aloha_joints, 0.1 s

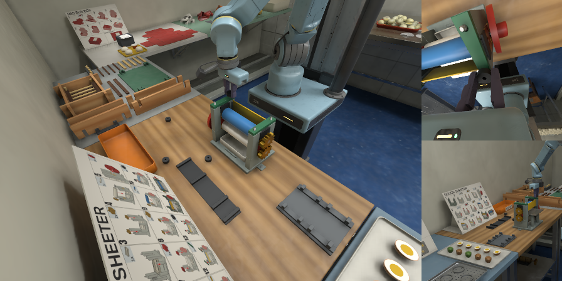R joints -54 26 -66 129 20 55 134, 419 11 196, 0 3 -100, -7 -100 -3, 24. Torso joints 539. Base. Camera 815 449 539, -41 -59 -70, -78 62 -6
[-0.950, 0.445, -1.160, 2.243, 0.355, 0.956, 2.338, 0.33, 0.539, 0.000, 0.000, 0.000]

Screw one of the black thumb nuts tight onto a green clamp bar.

[-0.962, 0.452, -1.174, 2.245, 0.364, 0.961, 2.367, 0.00, 0.539, 0.000, 0.000, 0.000]
